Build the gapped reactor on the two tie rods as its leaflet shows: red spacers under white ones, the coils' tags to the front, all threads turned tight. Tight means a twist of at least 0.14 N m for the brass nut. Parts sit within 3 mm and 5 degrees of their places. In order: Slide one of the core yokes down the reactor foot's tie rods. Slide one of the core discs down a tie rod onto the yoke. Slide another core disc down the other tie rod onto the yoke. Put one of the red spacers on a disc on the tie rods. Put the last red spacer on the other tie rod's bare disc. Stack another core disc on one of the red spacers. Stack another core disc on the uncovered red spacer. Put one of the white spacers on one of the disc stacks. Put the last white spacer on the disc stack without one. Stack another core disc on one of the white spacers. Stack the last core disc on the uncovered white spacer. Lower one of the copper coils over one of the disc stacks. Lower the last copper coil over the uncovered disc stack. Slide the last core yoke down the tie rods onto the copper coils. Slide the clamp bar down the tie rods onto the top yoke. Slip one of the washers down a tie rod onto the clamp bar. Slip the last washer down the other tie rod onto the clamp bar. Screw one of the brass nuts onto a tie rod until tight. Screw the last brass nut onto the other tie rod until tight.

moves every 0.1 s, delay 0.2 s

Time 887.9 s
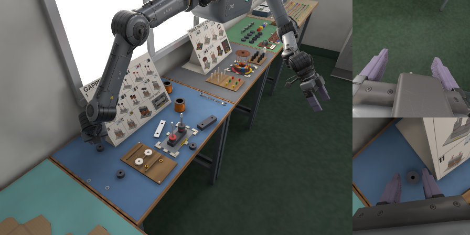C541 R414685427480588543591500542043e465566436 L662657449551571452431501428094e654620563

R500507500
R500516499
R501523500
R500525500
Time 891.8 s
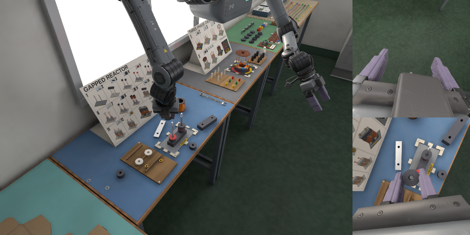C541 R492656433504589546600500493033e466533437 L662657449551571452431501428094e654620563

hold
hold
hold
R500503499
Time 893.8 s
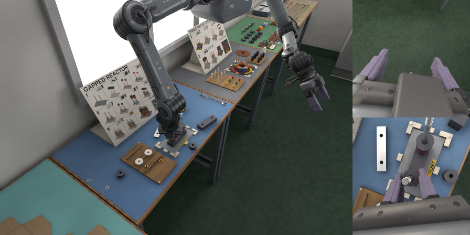C541 R496685433505588547599500490033e468559432 L662657449551571452431501428094e654620563

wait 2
R500492500
R500481500
R499470499
R498462498500499500500
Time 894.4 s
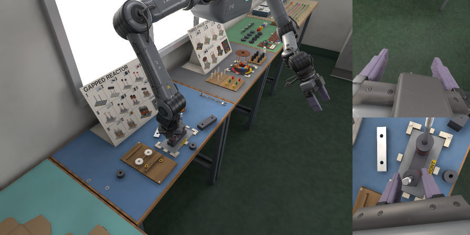C541 R496683433505588547599500490043e468558432 L662657449551571452431501428094e654620563

R494462495498496498500
R488468491495493497500
R479484483491488495500
R471501477488483494500
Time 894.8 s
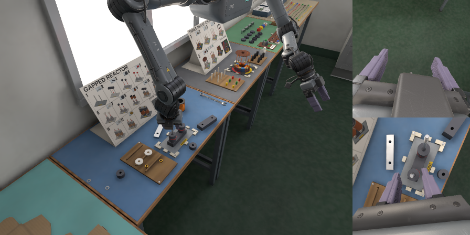C541 R495668432505589545600499493043e466543434 L662657449551571452431500428094e654620563

R467514474487480494500
R466523472486479495503
R466527471485479496500
R466528472485479497500
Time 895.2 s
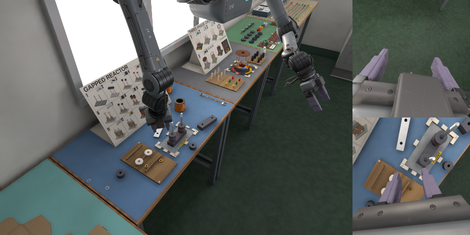C541 R483667423503595531598491518043e466534436 L662657449551571452431500428094e654620563

R467527473486479498500
R470524475487480499500
R478518481490485500500
R486512488494491500500
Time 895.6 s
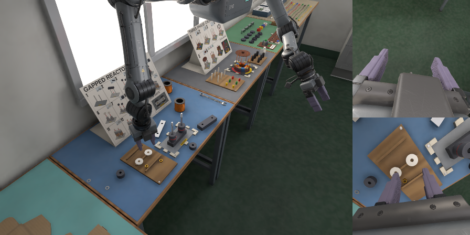C541 R468679411501599510586494550046e466540435 L662657449551571452431500428094e654620563

R493506494497496500500
hold
hold
hold
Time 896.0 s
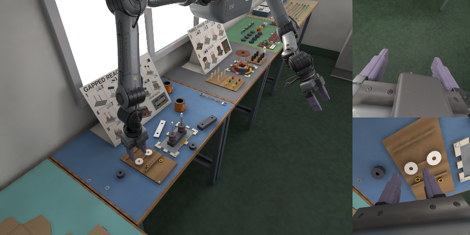C541 R461684405500600501577499564046e466545434 L662657449551571452431500428094e654620563

R500507500500500500497
R500514500500500500496
R501519501
R500521500
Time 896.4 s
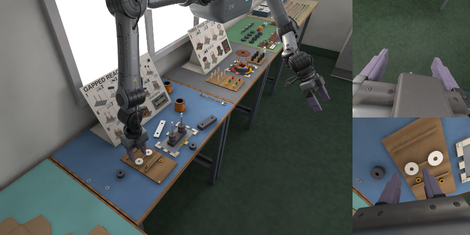C541 R461686405500600500577500564046e466546434 L662657449551571452431500428094e654620563

R500516500
R500509500
R500504499
hold
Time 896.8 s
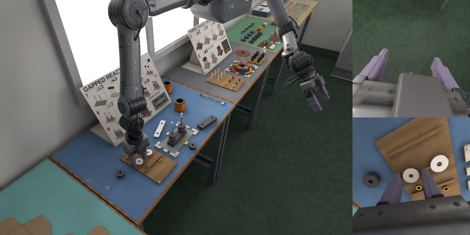C541 R461694405501600500577499564042e466554434 L662657449551571452431501428094e654620563

R500500500
R500500500499500501497
R500500500500500501496
hold
